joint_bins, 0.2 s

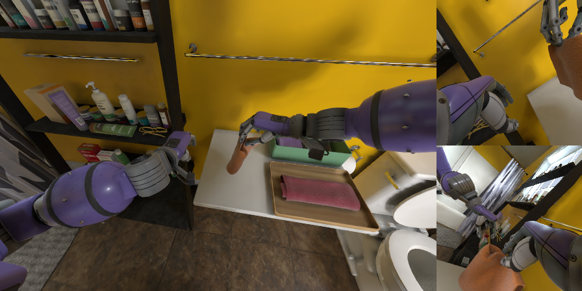R joints 141 38 -140 101 46 25 46, 527 -18 220, 16 51 -85, 24 81 53, 5, tips 19 35 125, 25 55 126, 7 55 125, -10 43 56. L joints 55 54 -50 135 -4 -73 69, 507 169 160, 48 0 -88, -88 -1 -48, 35, tips 14 -22 125, 24 -72 125, 6 -72 125, -10 -40 66. Torso joints 410. Base. Head 9 45. Camera 174 13 533, 70 11 -70, 16 -99 0

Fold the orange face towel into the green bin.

126 117 125 104 101 161 151 0 128 128 128 128 128 128 128 128 128 128 128 128 128 128 128 128 128 128 128 94 128 128 128 128 128 128 128 128 128 128 128 128 128 128 128 128 128 128
